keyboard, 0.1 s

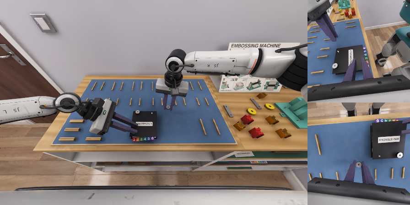R 76 434 331, 0 100 1, -98 0 22, 21. L -89 435 211, 71 71 0, -1 0 -100, 20. Base. Head 0 50. Camera 1354, 0 77 64, 100 0 0

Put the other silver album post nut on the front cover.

R> a7 r2 s1 q4 x10
